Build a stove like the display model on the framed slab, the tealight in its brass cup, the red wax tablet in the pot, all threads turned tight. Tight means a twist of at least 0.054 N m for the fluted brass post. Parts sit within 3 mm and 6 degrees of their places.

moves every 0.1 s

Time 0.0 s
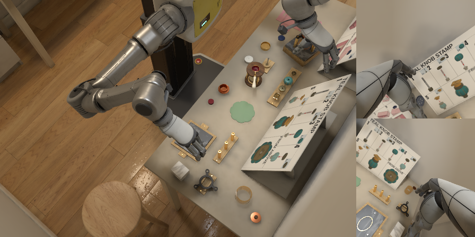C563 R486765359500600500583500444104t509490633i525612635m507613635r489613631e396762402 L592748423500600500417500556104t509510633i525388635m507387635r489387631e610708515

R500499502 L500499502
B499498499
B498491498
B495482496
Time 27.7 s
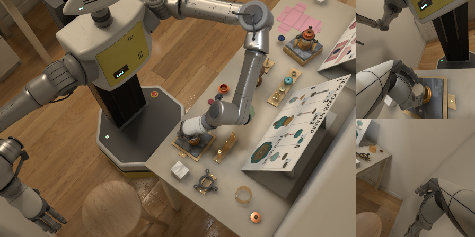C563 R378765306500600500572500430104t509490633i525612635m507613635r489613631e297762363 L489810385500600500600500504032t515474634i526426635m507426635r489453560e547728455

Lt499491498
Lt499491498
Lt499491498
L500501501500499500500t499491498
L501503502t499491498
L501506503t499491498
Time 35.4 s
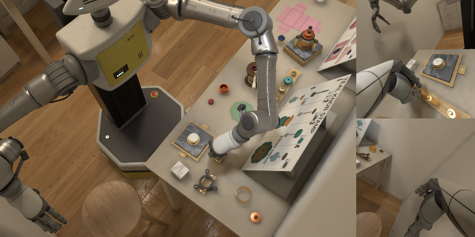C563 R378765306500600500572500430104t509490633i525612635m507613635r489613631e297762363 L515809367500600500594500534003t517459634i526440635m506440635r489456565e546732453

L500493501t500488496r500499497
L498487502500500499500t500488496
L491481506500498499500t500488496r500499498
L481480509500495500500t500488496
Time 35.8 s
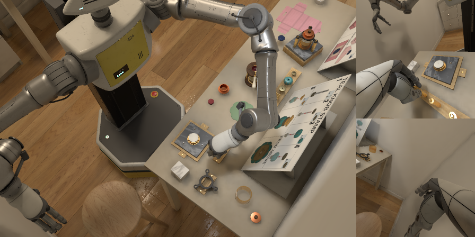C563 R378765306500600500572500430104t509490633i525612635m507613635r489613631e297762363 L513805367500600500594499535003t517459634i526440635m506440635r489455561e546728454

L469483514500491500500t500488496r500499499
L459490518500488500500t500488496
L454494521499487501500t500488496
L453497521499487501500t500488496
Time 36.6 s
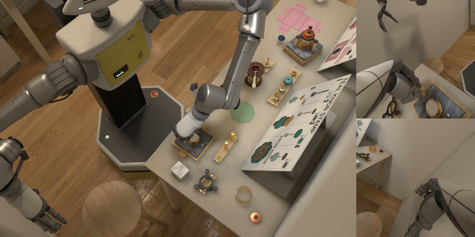C563 R378765306500600500572500430104t509490633i525612635m507613635r489613631e297762363 L483802380500600500579500561003t517459634i525440635m506440635r489454560e542710458

L493502505t499488496
L498501503t499488496
Lt499488496
L500499501t499488496
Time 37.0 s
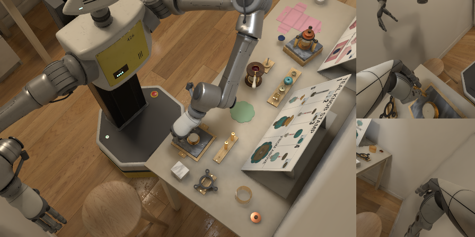C563 R378765306500600500572500430104t509490633i525612635m507613635r489613631e297762363 L480803381501600500577499564003t517459634i525440635m506440635r489454560e541709457

Lt499488496
Lt499488496
Lt499488496
Lt499488496
Lt499488496
L500502501t499488496
L499505501t499488496
L499507501t498488496
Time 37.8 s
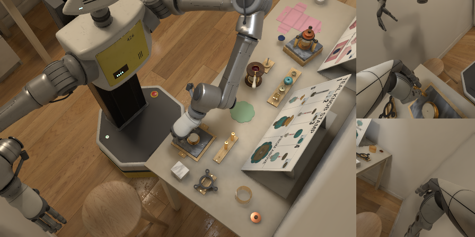C563 R378765306500600500572500430104t509490633i525612635m507613635r489613631e297762363 L480804381500600500577499564003t517459634i525440635m506440635r489454560e542710457

L500508501t498488496
L500506501t498488496
L500504501t498488496
L500501501t498487495i499506498m500504498
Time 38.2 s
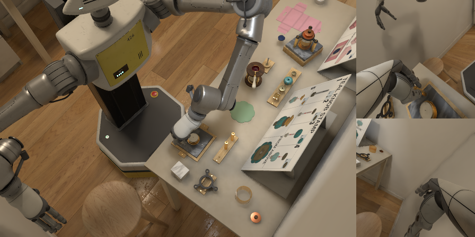C563 R378765306500600500572500430104t509490633i525612635m507613635r489613631e297762363 L480807381500600500577500564003t517460634i525441635m506441635r489454560e542711456

Lt498487495
Lt498487495
Lt498487495
L500501501500503500500t498487495
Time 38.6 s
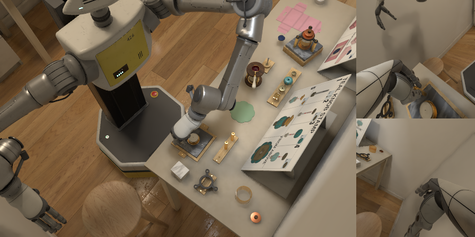C563 R378765306500600500572500430104t509490633i525612635m507613635r489613631e297762363 L480807381501600500578499563003t517460634i526441635m506441634r489454560e542711456

L500501501500522500500t498487495
L500501501500543500500t498487495
L500501501500553500500t498486495
L499501501500556500500t498487496
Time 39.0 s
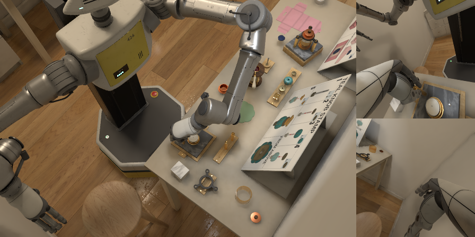C563 R378765306500600500572500430104t509490633i525612635m507613635r489613631e297762363 L480807381501600499600499508003t517459633i526441635m506440634r489454560e544724451

L499501501500557500500t498487496
L499501501501556500500t498487496e471513455
L499500501501556500500t497487496
L499500502501556499500t497487496
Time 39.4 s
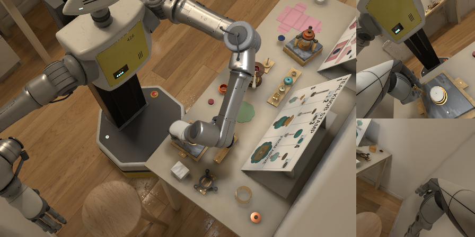C563 R378765306500600500572500430104t509490633i525612635m507613635r489613631e297762363 L480807381499600499581500441003t517459634i526441635m506440634r489454560e534730435

L499501502500556499500t497487496
L499501503500556499500t497487495
L499500503500556499500t497487495e464489472
L500500502500556498500t497487495
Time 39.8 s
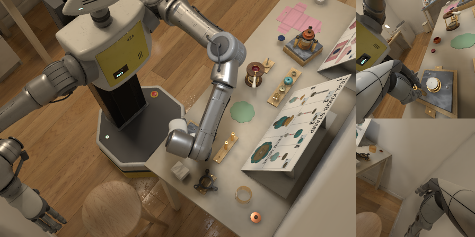C563 R378765306500600500572500430104t509490633i525612635m507613635r489613631e297762363 L480807381498600499513499401003t517460634i526441635m506441634r489454560e520728423

L500501502500556498500t497487495
L500500502500556498500t497487495
L500500502500556499500t497487496
L501500502500556499500t497487496
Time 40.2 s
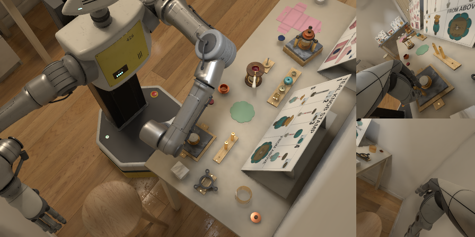C563 R378765306500600500572500430104t509490633i525612635m507613635r489613631e297762363 L479807381499600500429499430003t517460634i526441635m506441634r489454560e512721419

L501500502500556499500t497487496e492477503
L501500502500555499500t497486495
L501500501500555499500t497486495m500503499
L501500501500555499500t497486495
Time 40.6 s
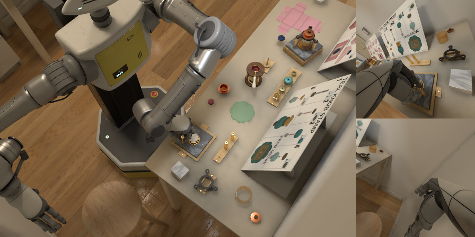C563 R378765306500600500572500430104t509490633i525612635m507613635r489613631e298762363 L479807381500600500400500503003t517460634i526441635m506441634r489454560e511711422

L501500501500555500500t497486495
L501500501500555500500t497487496e523484526
L501500501499555500500t497487496
L501500501499553500500t497490497i499504499m500502499
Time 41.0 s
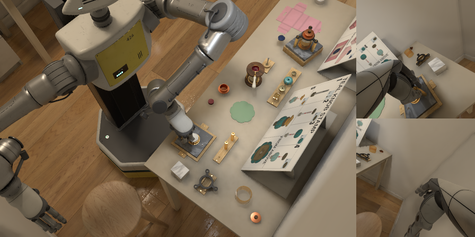C563 R378765306500600500572500430104t509490633i525612635m507613635r489613631e298762363 L480807381501600501426500568003t517460634i526441635m506441634r489454560e520704433

L501500501500541501500t499496499i500501500m500501500e524495528
L501500501500526501500t500500499i500499500m500499500
hold
L501500501499499500500t500500499i500499500m500498500
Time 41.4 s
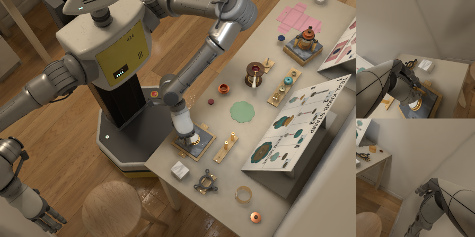C563 R378765306500600500572500430104t509490633i525612635m507613635r489613631e297762363 L480807381500600501460500592006t516462634i526440635m506440634r489454560e527703441

L500500501500492500500t500501500i500499500m500498500
L500499501500485501500t500502500i500497500m500496500
L500499501500469501500t499506500i500491499m500492500r500501503
L500500501500453500500t499508500i500491500m500492501r500502506
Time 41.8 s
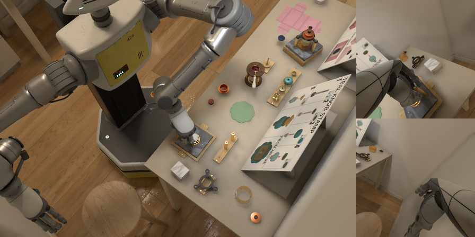C563 R378765306500600500572500430104t509490633i525612635m507613635r489613631e297762363 L480807381499600501439499579013t516465634i526436635m506436634r489454561e524704437

L499500501500445499500t499505501r500503507e467511464
L499499501500442499500t500501501m501498501r500502507
L499499501500442499500t500499500m501499500
L500500502501443500500r500500503
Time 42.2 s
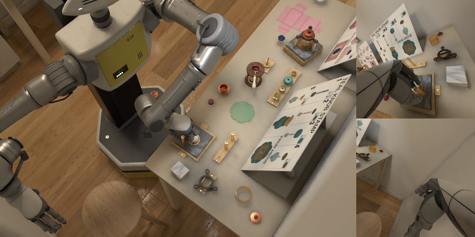C563 R378765306500600500572500430104t509490633i525612635m507613635r489613631e298762363 L480807381500600500400500499023t515469634i526430635m507430635r489457570e513710424

L500500502501443500500
L500500501501443500500
L500500501500443500500e498523490
L500500501500443500500
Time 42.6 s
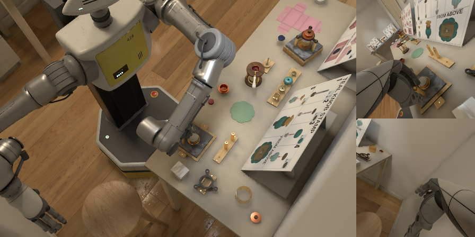C563 R378765306500600500572500430104t509490633i525612635m507613635r489613631e298762363 L480807381500600500433500425023t515469634i526430635m507430635r489457571e511719419

L500500502500443500500
L500500502500443501500
L501500501500442501500
L501500501500442501500
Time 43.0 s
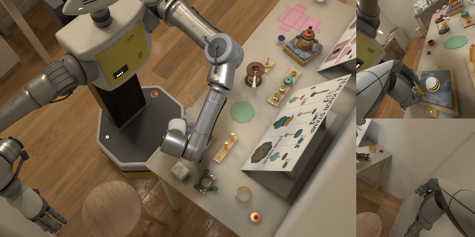C563 R378765306500600500572500430104t509490633i525612635m507613635r489613631e297762363 L480807381500600500500500400023t515469634i526430635m507430635r489457571e518728421

L501499501500443501500e530512522
L500499502500443501500t500499500i500501500m500501500
L500499502499442501500t501496500i500504500m500505500
L500499501499442501500
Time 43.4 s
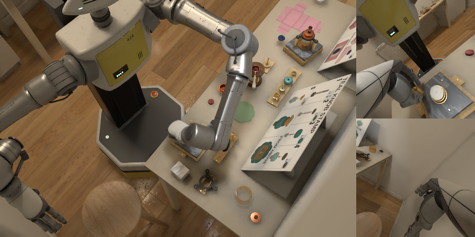C563 R378765306500600500572500430104t509490633i525612635m507613635r489613631e297762363 L480807381501600500581499441018t516467634i526432635m507433635r489457571e532731433

L501499501499442501500t501496500i500504500m500505500
L501499501499442501500t501497500i500504500m500505500e528489543
L500499502499442502500t500497500i500504500m500505500
L500498502498446502500t501497500i500504500m500505500
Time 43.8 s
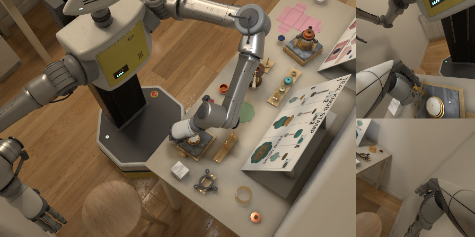C563 R378765306500600500572500430104t509490633i525612635m507613635r489613631e297762363 L480807381501600501598499520009t516463634i526437635m507439635r489457571e543726449

L500497501498465502500t500499500i500504500m500505500
L500498501t500501500i500504500m500501500
Li500505500m500500499
Li500505500
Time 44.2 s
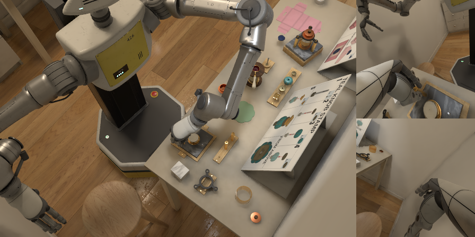C563 R378765306500600500572500430104t509490633i525612635m507613635r489613631e297762363 L480807381500600500592500539008t516464634i526442636m507440636r489457571e545722455

L500499502500504500500t500496499i499501499m500503499
L500499502500523499500t501491498i498502498m499506498r500499498
L500500501500544499500t501493498m499505498r500500497
L501500500500555500500t500493498i499503499m499505498r500500497
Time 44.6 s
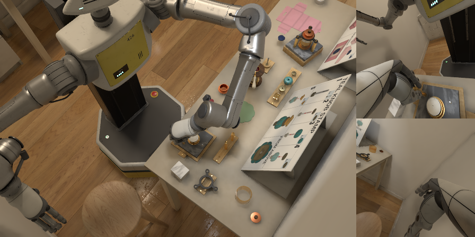C563 R378765306500600500572500430104t509490633i525612635m507613635r489613631e297762363 L480807381501600500600499508005t517462634i525441635m506441635r489456569e544727450

L500499500500557500500t500492498i499504499m500505498r500500497
L499499501500557500500t500491497i499505498m500506497r500500497
L499499501501557499500t500490497i499506498m500507497r500500497e463502455
L500500501501557499500t500488497r500499497
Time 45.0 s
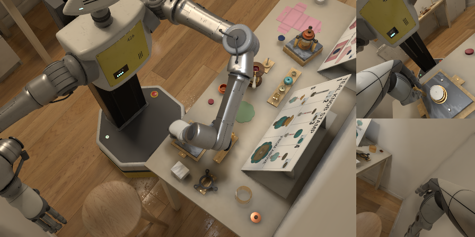C563 R378765306500600500572500430104t509490633i525612635m507613635r489613631e297762363 L480807381499600499566500425004t517461634i526442635m507441635r489456565e533732434

L499499501500558498500t500488496i499506498m500507497r500499497
L499499501500558498500t500488496r500499497
L499500501500557498500t500488496
L499500501500557499500t500488496i498505498m499508496r500499498e470484481
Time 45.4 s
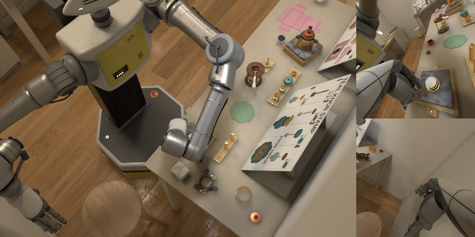C563 R378765306500600500572500430104t509490633i525612635m507613635r489613631e298762363 L480807381499600499499499400003t517461634i526442635m507441635r489455562e519729422

L500499501500557499500t500488496
L500499501500557498500t500488496r500498499
L499499501500558498500t500488496
L499499502500558499500t499488496e490475502
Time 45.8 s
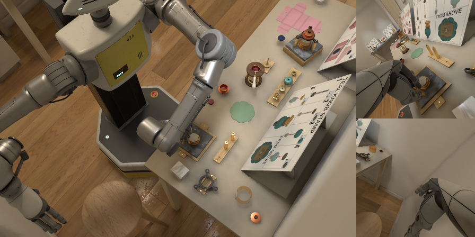C563 R378765306500600500572500430104t509490633i525612635m507613635r489613631e297762363 L480807381499600500419500441004t517461634i525442635m507441635r489453560e512720419

L500499502500557500500t499488496
L500499502499557500500t499488496
L500499502499558499500t499488496i499505498
L500499502499558499500t499488496
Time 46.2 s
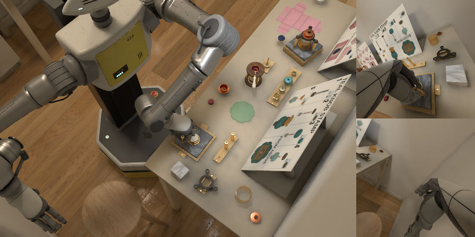C563 R378765306500600500572500430104t509490633i525612635m507613635r489613631e298762363 L480807381500600500401500511004t517461634i525442635m507441635r489453560e514711424

L500500501500557500500t499488496e521482525
L500500501500557500500t499488496
L500499502499555500500t499491497i499503499m500505498
L500499502499542500500t500497499i500501500m500502499
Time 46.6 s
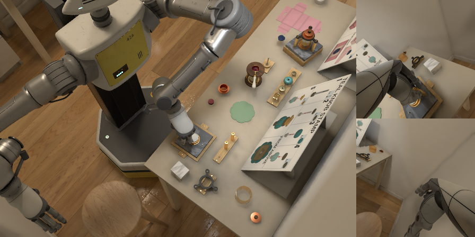C563 R378765306500600500572500430104t509490633i525612635m507613635r489613631e297762363 L480807381501600501446500584004t517462634i525442635m507441635r489453560e524705436

L500499502499527500500t500500499i500499500m500499500
Lt500501500
L500500502500501501500i500499500m500499500
L500499502500493501500t500501500i500499500m500499500
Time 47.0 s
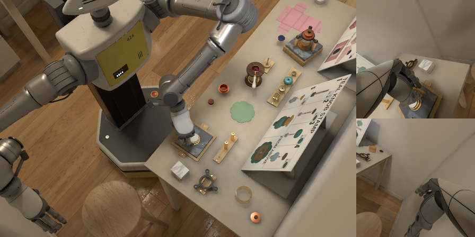C563 R378765306500600500572500430104t509490633i525612635m507613635r489613631e297762363 L480807381500600501458500591007t516464634i525441635m507440635r489453560e528704441

L500499501500485500500t500502500i500497500m500497500
L500500501500469500500t499506500i500490500m500490500r500501503e480503477
L500500501500453500500t499506500i500489500r500503506
L499499501500444500500t499504500i500493500r500503507
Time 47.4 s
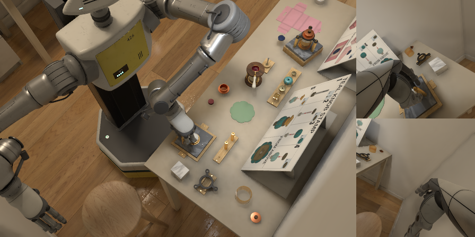C563 R378765306500600500572500430104t509490633i525612635m507613635r489613631e297762363 L480807381499600500418499558023t515469634i525431635m507431635r489455565e522706433

L499499501500443499500t500500501r500502507
L500500502501443499500t500499500e475517472
L500500502501443499500t500499500r500500503
L500499501500443499500
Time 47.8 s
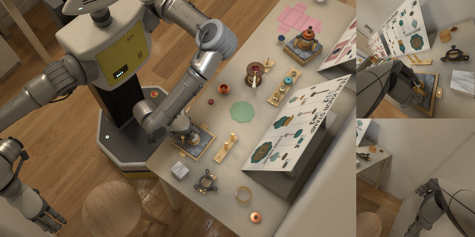C563 R378765306500600500572500430104t509490633i525612635m507613635r489613631e298762363 L480807381500600500402500478023t515469634i525430635m507430635r489457570e512713422

L500500501500443500500r500500501
L500500501500443500500
L500500501500443500500
L500499501500443500500
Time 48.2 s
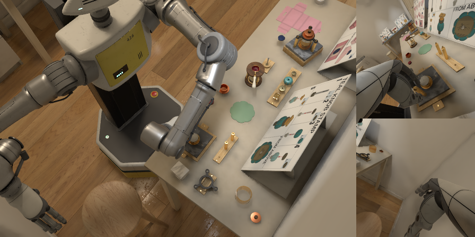C563 R378765306500600500572500430104t509490633i525612635m507613635r489613631e297762363 L480807381500600500451500413023t515469634i525430635m507430635r489457571e513723419

L501500501500443501500
L501500501500443501500e522518512
L501500501500443501500
L500499501499443501500
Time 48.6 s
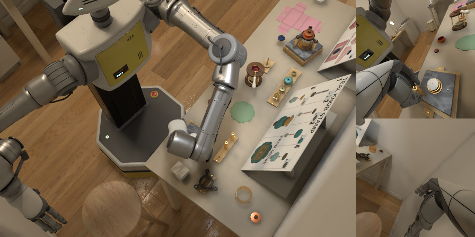C563 R378765306500600500572500430104t509490633i525612635m507613635r489613631e297762363 L480807381500600500521500402023t515469634i525430635m507430635r489457571e521731423

L500499502499443501500t500499500m500502500
L501499502499442501500t501496500i500504500m500505500
L501499502499442501500m500505500
L501499501499442501500t501496500i500504500m500505500e532494542
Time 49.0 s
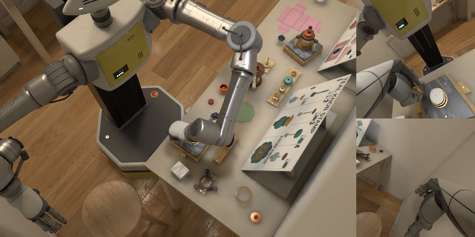C563 R378765306500600500572500430104t509490633i525612635m507613635r489613631e297762363 L480808381502600500591499459015t516465634i525433635m507434635r489457571e536733437

L500499501499443501500t501496500i500504500m500505500
L500498501499443501500i500504500m500505500
L500498502498446502500t501497500i500504500m500506500
L500498502498466502500t500501500i500504500m500506500
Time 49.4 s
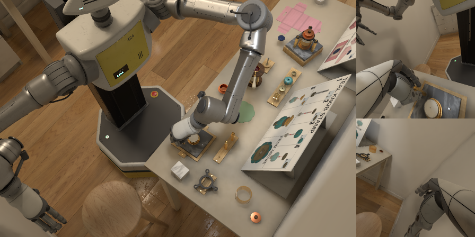C563 R378765306500600500572500430104t509490633i525612635m507613635r489613631e297762363 L480808381501600501596498529008t516463634i526437635m507440636r489457571e545725453

L500498501498487501500i500504500m500501499
Li500504500m500500499
Li500505500
L501499502500504501500t500497499i500501499m500502499
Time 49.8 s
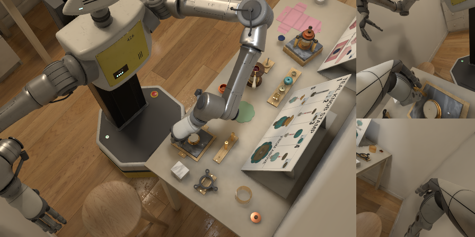C563 R378765306500600500572500430104t509490633i525612635m507613635r489613631e297762363 L480807381501600500592500539008t516464634i526441636m507440636r489457571e546723455

L500500502500523500500t501492498i499502498m500505498r500500498
L500500501500544500500t501493498r500500497
L500500501500555500500t500494498i499503499r500500497
L500500501500557500500t500493498i499504499r500500497
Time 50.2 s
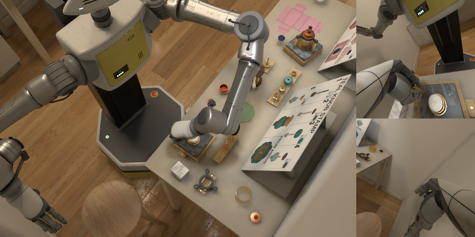C563 R378765306500600500572500430104t509490633i525612635m507613635r489613631e297762363 L480807381499600499597500477005t517462633i526440635m507441635r489457568e543732446

L500499501500557499500t500492498i499505498m499505498r500500497
L500499501500557499500t500491498i499506498r500500497
L500500501500557499500t500489497i498507498m499506497r500499497e461496458
L499500501500557498500t501488496i498507498m500506497r500499497
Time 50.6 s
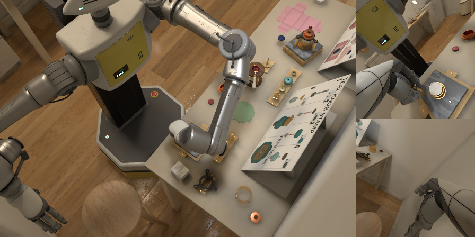C563 R378765306500600500572500430104t509490633i525612635m507613635r489613631e297762363 L480808381498600499549500413003t517461634i526441635m506442635r489456564e530734430

L499500501500557498500t500488496r500499497
L499499501500557498500t500488496m500507497
L500499501500557498500t500488496r500499498
L500499501500557498500t500488496e471474486
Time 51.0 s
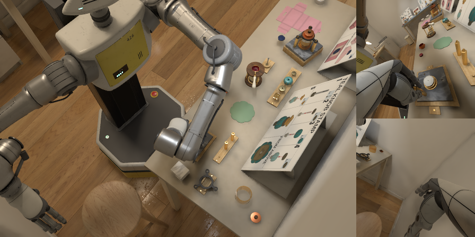C563 R378765306500600500572500430104t509490633i525612635m507613635r489613631e297762363 L480808381498600500468500405003t517461634i526441635m507442635r489455561e517729420

L500500501499557498500t500488496r500499499e472465491
L500500501499557499500t500488496r500499499
L500499501500557499500t500488496
L501500501500557499500t500488496
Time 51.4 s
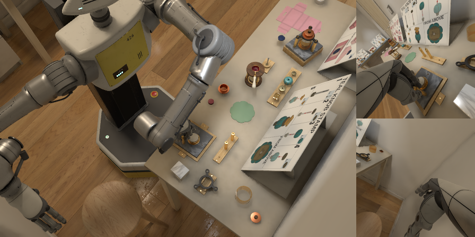C563 R378765306500600500572500430104t509490633i525612635m507613635r489613631e297762363 L480808381499600501409500459003t517461634i526441635m507442635r489454560e510716419

L501500501499557500500t500488496
L500499501499557500500t500487496
L500499501499556500500t500487496
L500500501499556500500t500487496
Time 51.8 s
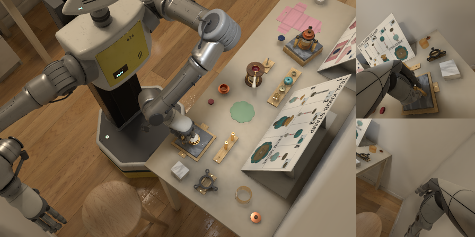C563 R378765306500600500572500430104t509490633i525612635m507613635r489613631e298762363 L480808381500600501409500541003t517461634i525441635m507442635r489454560e515707426

L500500501500556500500t500487496
L500499501500554500500t500490497i499505498m500505498
L500499501499542500500t500497499i500502499m500502499
L500500502499527500500t500501500i500499500m500499500
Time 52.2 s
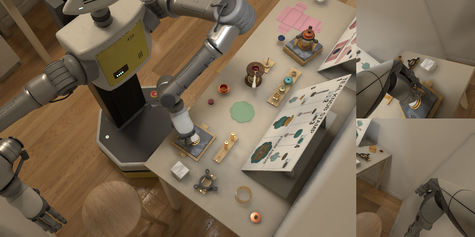C563 R378765306500600500572500430104t509490633i525612635m507613635r489613631e297762363 L480808381501600500456500590004t517462634i526441635m507442635r489454560e526704439

hold
L500499501500499501500t500501500i499499500m500499500
L500499501500491501500i500499500m500498500
L500500501500484501500t500503500i500497500m500496500
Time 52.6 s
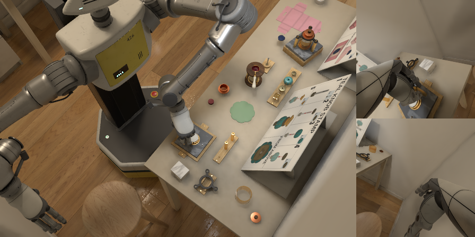C563 R378765306500600500572500430104t509490633i525612635m507613635r489613631e297762363 L480808381500600500454500589008t516463634i526439635m507440635r489454560e528704440

L500500501500468500500t499507500i500491500m500490500r500501503e480504476
L500500501500453500500t499507500i500491500m500489500r500501506
L499499501500445499500t499504500i500494500m500493500r500501507
L499499501500443499500t500501500r500501506e471515468
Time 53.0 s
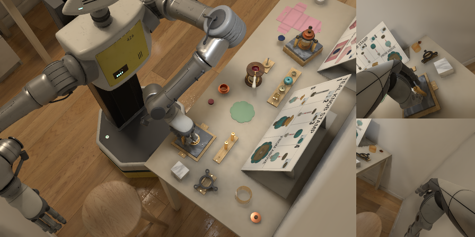C563 R378765306500600500572500430104t509490633i525612635m507613635r489613631e297762363 L480808381499600500409499540024t515470634i526430635m507430635r489455566e519707430

L500500501501442499500t500499500r500501505
L500500502501442500500r500501504
L500500502501443500500
L500499501500443499500
